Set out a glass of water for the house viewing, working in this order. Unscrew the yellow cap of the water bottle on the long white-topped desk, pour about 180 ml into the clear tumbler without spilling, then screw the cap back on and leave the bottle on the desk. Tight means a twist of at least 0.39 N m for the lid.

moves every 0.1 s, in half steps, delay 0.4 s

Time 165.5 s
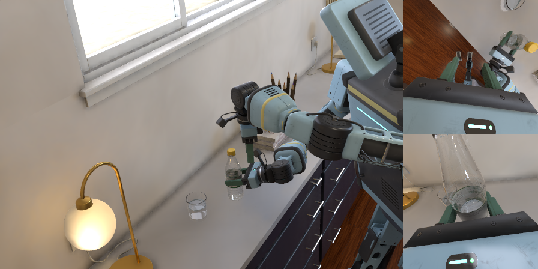C528 R501733603411526537538500593058e593718648 L523682550500600500501500600055e570636490

R486534552500510500500e506496506
R491534537e504500502
R495524524500504500500e503502501
R501522509
R500512500
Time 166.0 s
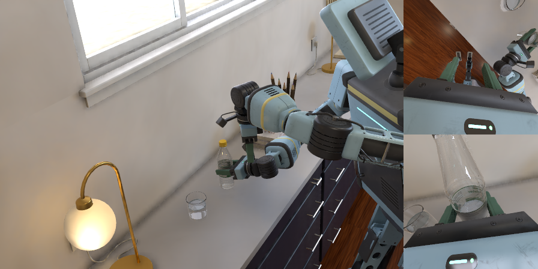C528 R495740626418526551553500585058e594715653 L523682550500600500501500600055e570636490

R499510498
R499508498
R500506500
hold
hold
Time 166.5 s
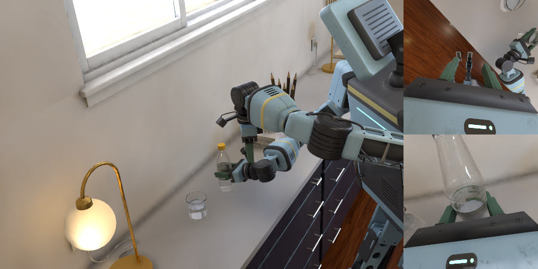C528 R494745628419526552554500584058e595716652 L523682550500600500501500600055e570636490

R502504499500500500529
hold
hold
hold
hold
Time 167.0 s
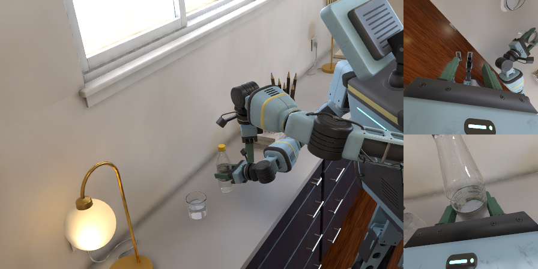C528 R494746628419526552554500584059e595716652 L523682550500600500501500600055e570636490

hold
R503496498500500500511
R512492493
R524488486
R535482477
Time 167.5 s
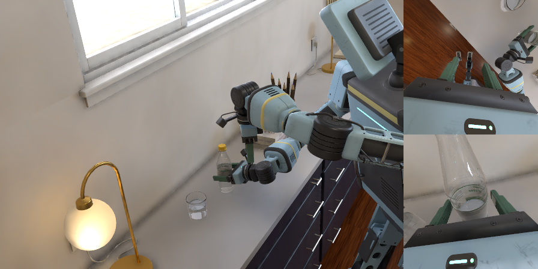C528 R495746628419526552554500584087e595716652 L523682550500600500501500600055e570636490

R547474469
R556468461e515500505
R557470463
R548472468
R540482473
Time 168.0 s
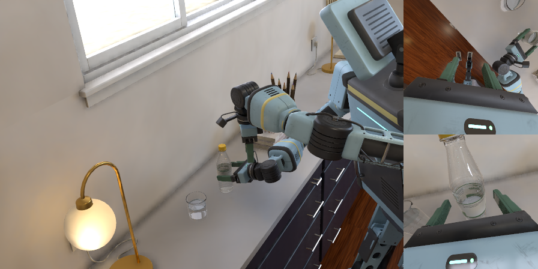C528 R504741622419526552554500584098e598717653 L523682550500600500501500600055e570636490

R527484482500500500500
R516490491
R507496496
hold
hold
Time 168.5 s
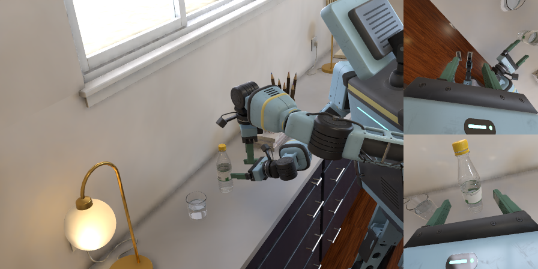C528 R515735615419526552554500584098e601718653 L523682550500600500501500600055e570636490

hold
hold
hold
hold
hold
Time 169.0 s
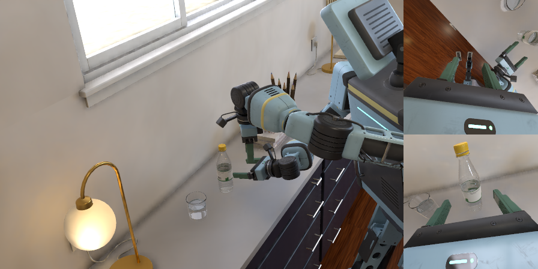C528 R516735615419526552554500584098e601718652 L523682550500600500501500600055e570636490

hold
hold
hold
hold
hold
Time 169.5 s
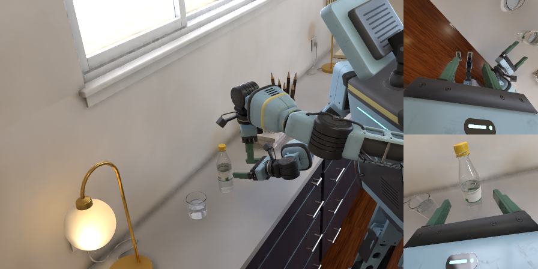C528 R516735615419526552554500584098e601719652 L523682550500600500501500600055e570636490

hold
hold
hold
hold
hold
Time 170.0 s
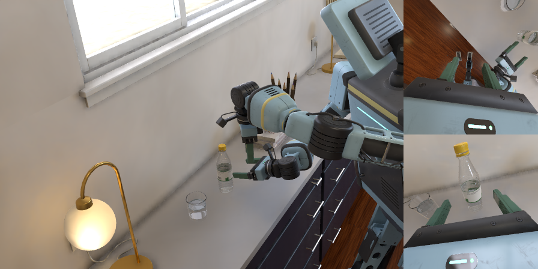C528 R516735615419526552554500584098e601719652 L523682550500600500501500600055e570636490

hold
hold
hold
hold
hold
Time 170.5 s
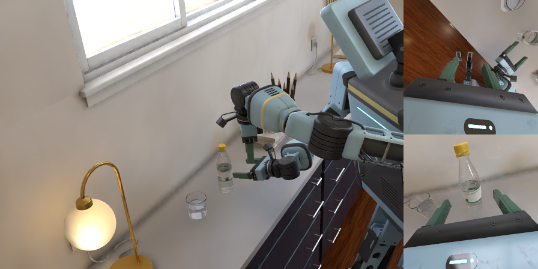C528 R516735615419526552554500584098e601719652 L523682550500600500501500600055e570636490

done
